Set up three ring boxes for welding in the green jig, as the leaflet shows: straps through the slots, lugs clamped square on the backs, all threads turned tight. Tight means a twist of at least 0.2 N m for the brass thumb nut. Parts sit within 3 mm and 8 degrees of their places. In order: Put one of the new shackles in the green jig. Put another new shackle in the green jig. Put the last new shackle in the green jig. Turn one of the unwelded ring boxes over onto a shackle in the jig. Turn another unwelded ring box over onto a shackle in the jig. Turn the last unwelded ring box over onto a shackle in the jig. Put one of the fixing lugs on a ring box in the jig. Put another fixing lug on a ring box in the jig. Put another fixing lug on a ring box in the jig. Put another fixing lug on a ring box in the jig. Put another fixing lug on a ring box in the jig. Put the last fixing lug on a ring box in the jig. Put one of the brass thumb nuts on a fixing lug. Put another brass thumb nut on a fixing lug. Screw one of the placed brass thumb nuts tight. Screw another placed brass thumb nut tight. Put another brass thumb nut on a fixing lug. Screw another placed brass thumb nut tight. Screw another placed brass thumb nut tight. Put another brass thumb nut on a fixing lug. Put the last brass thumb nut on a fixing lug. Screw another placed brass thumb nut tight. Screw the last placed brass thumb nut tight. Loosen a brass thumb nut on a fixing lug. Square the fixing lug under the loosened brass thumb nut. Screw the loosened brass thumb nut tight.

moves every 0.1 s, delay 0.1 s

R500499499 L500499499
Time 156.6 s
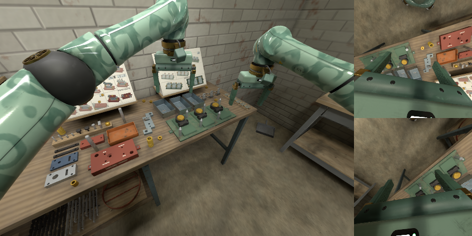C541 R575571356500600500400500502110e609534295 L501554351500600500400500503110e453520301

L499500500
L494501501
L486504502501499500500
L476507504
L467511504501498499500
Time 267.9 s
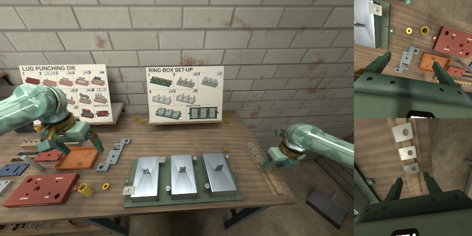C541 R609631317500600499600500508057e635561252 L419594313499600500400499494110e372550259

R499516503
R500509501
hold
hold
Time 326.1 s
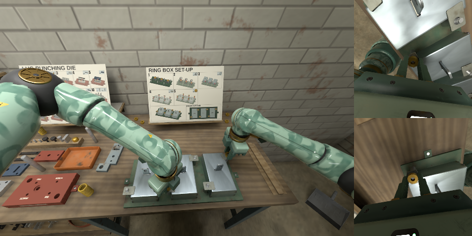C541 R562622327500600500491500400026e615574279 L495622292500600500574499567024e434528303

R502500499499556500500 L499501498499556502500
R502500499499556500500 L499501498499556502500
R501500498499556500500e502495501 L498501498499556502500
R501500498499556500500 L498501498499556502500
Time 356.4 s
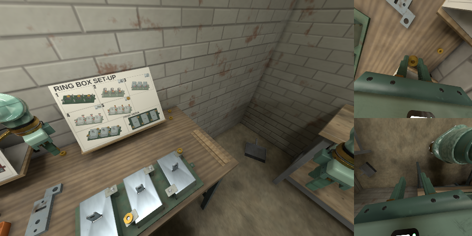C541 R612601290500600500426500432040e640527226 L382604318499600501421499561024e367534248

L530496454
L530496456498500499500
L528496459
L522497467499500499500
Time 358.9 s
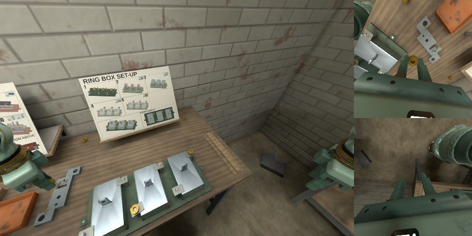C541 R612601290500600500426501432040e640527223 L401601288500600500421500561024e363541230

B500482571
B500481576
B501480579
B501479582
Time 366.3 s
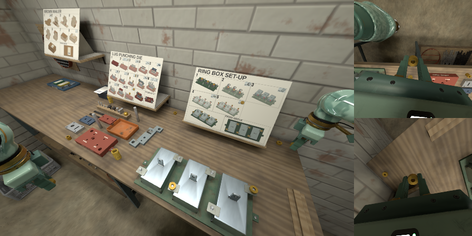C541 R625604324501600501429502430024e638547252 L401601288500600500421500561024e364541227

R475495447
R477495450
R481496460
R486497472e499488482
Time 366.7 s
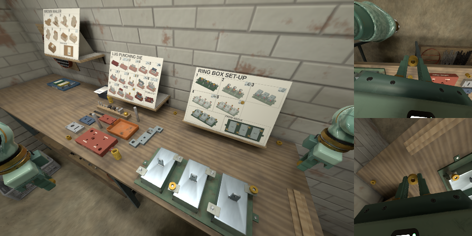C541 R614602302501600501428501430024e641534236 L401601288500600500421500561024e364541227

R493498485
hold
R500500499
hold
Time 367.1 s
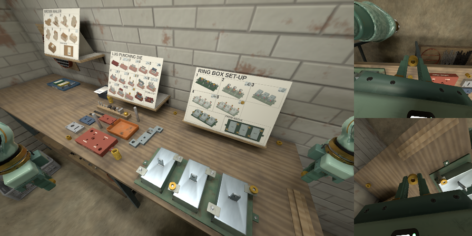C541 R611601294500600500428500430024e641530230 L401601288500600500421500561024e364541227

hold
B500504493
B499511479
B499519465
B500526452
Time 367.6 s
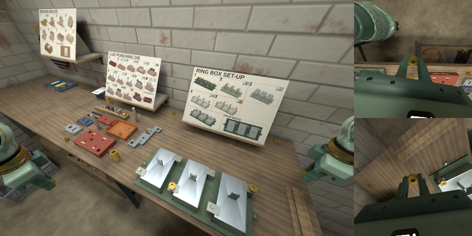C541 R610601294500600500429500430024e640530230 L401601288500600500421500561024e363541226

B500531441
B500535433
B500537429
B500539427
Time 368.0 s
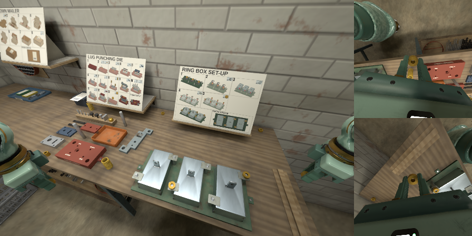C541 R611601294500600500428500430024e641530230 L401601288500600500421500561024e364541227

B500537429
B500533436
B500530445
B499524456
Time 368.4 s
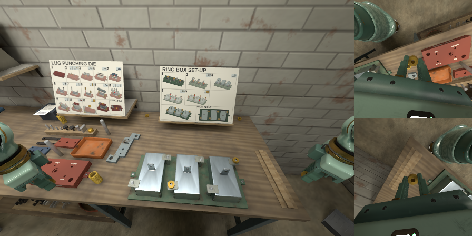C541 R611601294500600500428500430024e641530230 L402601288500600500421500561024e364541227

B499516470
B500508485
hold
hold
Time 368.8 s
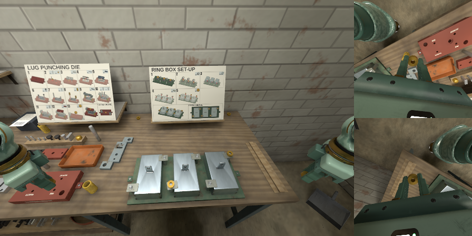C541 R611601294500600500428500430024e641530230 L402601288500600500421500561024e364541227

hold
hold
R499500508500493500500 L511500504500493500500
R498501516500485500500 L525501510500486500500
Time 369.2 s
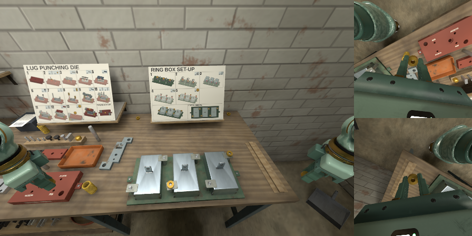C541 R611601294500600500428500430024e641530230 L401601288500600500421500561024e364541227

R487503513500474500500 L538502516500479500500
R473504505500463500500 L546502519500474500500
R466503500501458500500 L551502520500471500500
R464503499501457500500 L553502521501470500500e522480562
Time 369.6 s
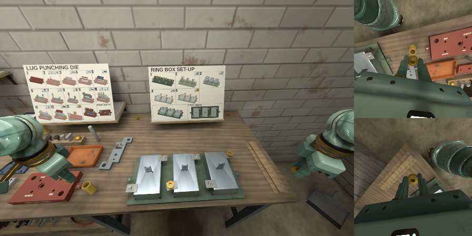C541 R605602299500600500459500409024e641536237 L416602294500600500406500535024e366535243

R465504499500457500500 L553502521501470499500e529480558
R465503499500456500500 L553501522501470499500
R464503499500456500500 L553502522501470499500
R464503499500457501500 L552502521501470499500
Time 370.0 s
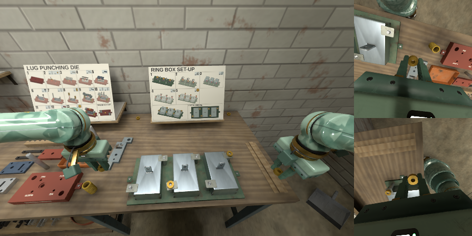C541 R589604299500600500524500403024e639544247 L439604303499600500400499490024e379527270

R465503498500458501500 L552502521501470499500
R465503498500457500500 L553502522501470499500
R465504499500457500500 L553502522501470499500
R464504499501457500500 L552501521501470499500
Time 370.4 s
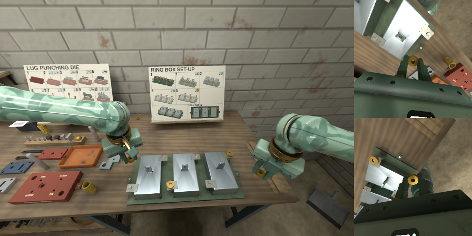C541 R574605298500600500579500438024e634554260 L462605312500600500415500448024e399523289

R464503498501457501500 L550502520501471499500
R464503498500457501500 L546503519501474499500
R465503498500457500500 L532509513501482500500
R465503499500457500500 L516513507501490500500
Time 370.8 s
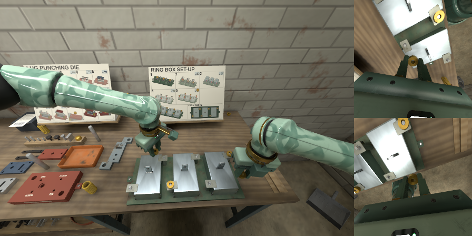C541 R558607298500600500600500499024e625564273 L483607320500600499444499417024e421521299

R464503499500457500500 L505509503501496499500
R464503498500457501500
R466503498501458501500
R470503498501461501500 L500499500
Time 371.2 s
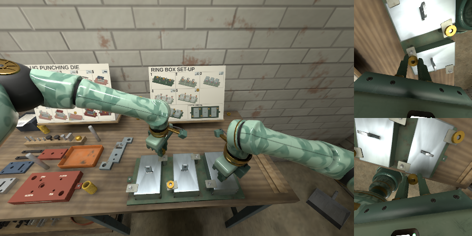C541 R543609298501600499579500561024e611571284 L488611322500600500452500413024e427523301

R482502498500471500500
R495501498500483500500e493508500
R502500498500492500500
hold
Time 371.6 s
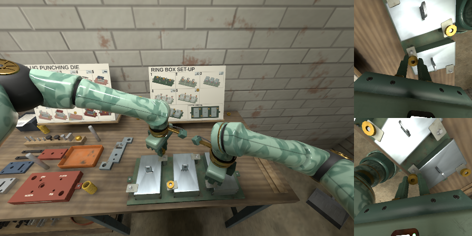C541 R535610297500600500545500589024e603576288 L488611322500600500451500413024e426523301

hold
hold
hold
hold
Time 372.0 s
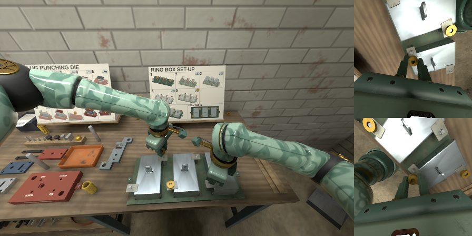C541 R535610297501600500543500590024e603576288 L488611322500600500451500413024e426523301

R500500498
hold
hold
hold
R500508501 L501510501
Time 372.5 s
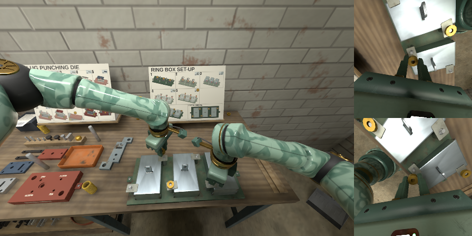C541 R535610297501600500543500590024e603576288 L488611322500600500451500413024e426523301

R500517502 L502519502
R500519501 L502519502
R500514501 L501512501
R499509500 L500508500
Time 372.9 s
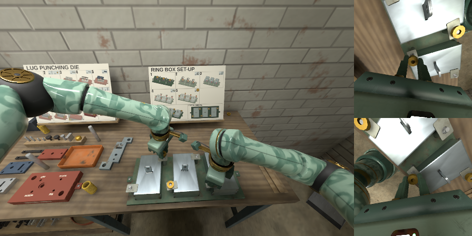C541 R535617297501600499543500590024e603581284 L489617323500600500451500413024e428528302

R499506500 L500506499
R500505500 L500506499
R500505500 L500506500
R500505499 L500503500
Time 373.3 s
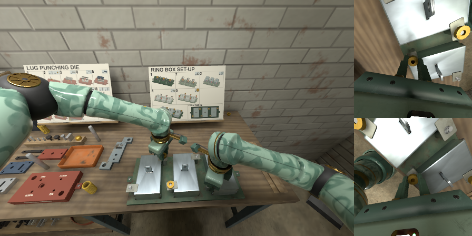C541 R535620297501600500543500590024e602584282 L489620323500600500451500413024e428530302

R500505499
L499499499
hold
R500499499
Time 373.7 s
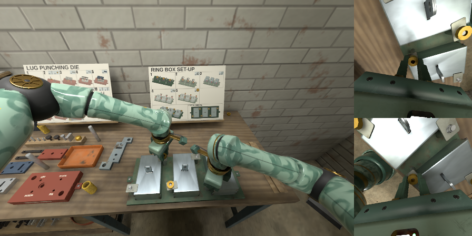C541 R535622297501600500543500590024e602586281 L489621323500600500451500413024e429531302

hold
R500499499500503500500 L499499499501503500500
R500499499500518500500e501499500 L499499499500522500500
R500499499500535500500 L499500499500541501500
R500499499500542500500 L499500499500550501500
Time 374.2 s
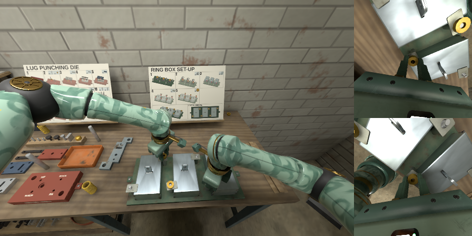C541 R535622297500600500559500580024e602585281 L489621323500600500433500425024e428532302

R500499499500543500500 L499500499500552501500
R500499499500544500500e503493504 L499500498500552501500
R500499499500544500500 L499500498499552501500
R500499499500544500500 L499500498499553501500
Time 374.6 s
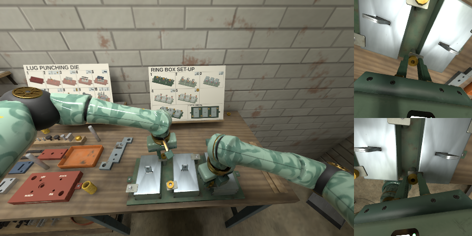C541 R535622297500600500596500527024e604582283 L489621323501600501400501494024e425537302

R500499499500544500500 L500500498499552501500
R500499499500544500500e501494504 L500500498499552501500
R500500499500544500500 L500500498500552501500
R500500499500544500500 L500501497500552501500
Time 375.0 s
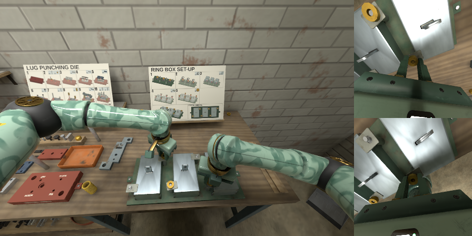C541 R535622297500600500593500463024e605578285 L489621323501600500424501566024e423542301

R500500499500544500500 L500501497500552501500
R500500499500543500500e501495502 L500501497499552501500
R500500499500544500500 L500501497499553501500
R500500499500544500500 L500501497500552501500
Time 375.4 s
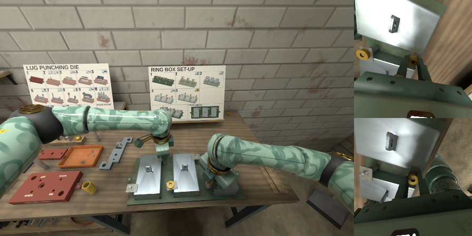C541 R535622297500600500550500414024e605575286 L489621324501600500493500600024e422548301

R500500499500544500500 L500501496500552501500
R500500499500544500500e500496502 L500501496499552501500
R500500499500543500500 L500501496499552501500
R500500499500544500500 L500501496499552501500
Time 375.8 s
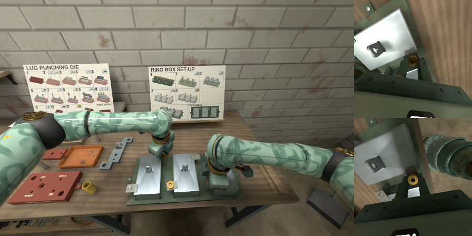C541 R535622297500600500486500401024e606572288 L489621324501600501565499576024e421552300

R500500499500544500500 L500501496499552501500
R500500499500543500500 L500501495499552501500
R500500499500543500500e500497502 L500501495499552501500
R500500499500544500500 L500501495498552501500
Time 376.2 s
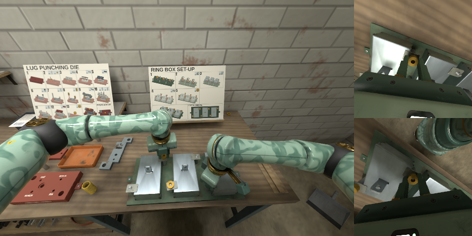C541 R535622297501600500429500430024e606569289 L489621324501600501600499508024e421556299

R500500499500544500500 L500501495498552501500
R500500499500544500500 L500502495498552501500
R500500499500543500500e501497501 L500502495499552501500
R500500499500544500500 L500502495499553501500
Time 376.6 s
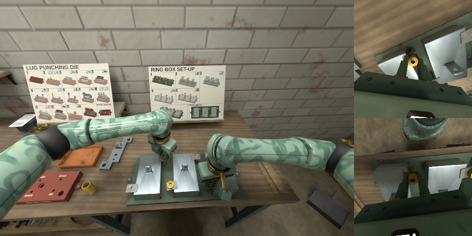C541 R535622297501600500401501489024e606567290 L489621324501600501577500436024e420560298

R500500499500541500500 L500502495498549501500
R500500499500525500500 L500502495499531501500
R500500499500509500500 L500502495499511501500
hold
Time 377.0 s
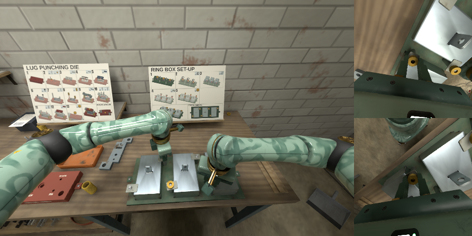C541 R535622297501600500406501535024e606565291 L489621324501600501530501405024e421564297

hold
R500499499500500500512 L500501495499500501512
R500499499500497500500 L500501496499497501500
R500499499500478500500 L500499499499478500500
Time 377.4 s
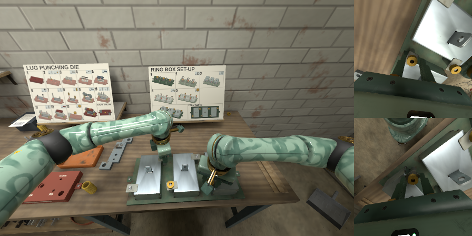C541 R535622297501600500407501536036e606565291 L489621323500600501529501404036e421564297

R500499500500457500500e500507497 L501499500500458500500
R500499500500448500500 L500499500500449501500
R500500499500446500500 L500499500500447500500
R500500499500446500500 L500499500501447500500
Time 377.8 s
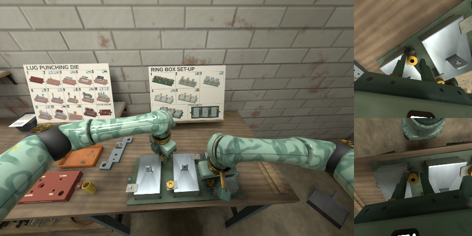C541 R535621297501600500403501475036e606567290 L489621323500600500579500438036e421561298

R500499500500445500500e499509496 L500499500501446500500
R500499500500446500500 L500499500500446500500
R500500499500446500500 L500500500500447500500
R500500499500445500500 L500499500501446500500
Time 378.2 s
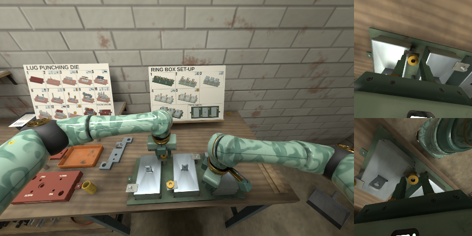C541 R535621297500600500452500412036e606570289 L489621323500600500599500514036e421557299

R500500500500446500500e498509496 L500499499501447500500
R500500500500446500500 L500499500500447500500
R500500500501446500500 L500500500500447500500
R500500499501446500500e498509495 L499499500500446500500
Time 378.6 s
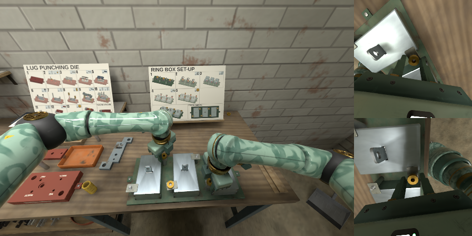C541 R535622297500600499532499405036e606574288 L489621323500600500558500581036e421552300

R500499499500446500500 L499499499500447500500
R500500499500447500500 L500499500501447500500
R500500500500447500500e497510495 L500500500501447500500
R500500500500446500500 L500499500500447499500
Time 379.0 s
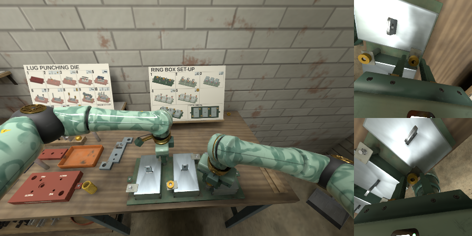C541 R535622297501600500591499458036e605577286 L489621323500600501481499598036e422548301

R500500500500446500500 L500499500500447499500
R499499500501445500500e497510495 L500499500500446500500
R500499499501445500500 L500499500500446500500
R500500499500446500500 L500499500500447500500
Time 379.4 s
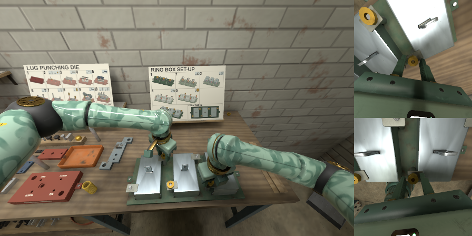C541 R535622297501600500593499538036e604581284 L489621323500600500416500555036e424543302

R500500500500447500500e496512493 L500499500501448500500
R500500500500446500500 L500499500501446499500
R500500499500446500500 L500499500501447499500
R500500499500446500500e498504497 L500499500500447499500
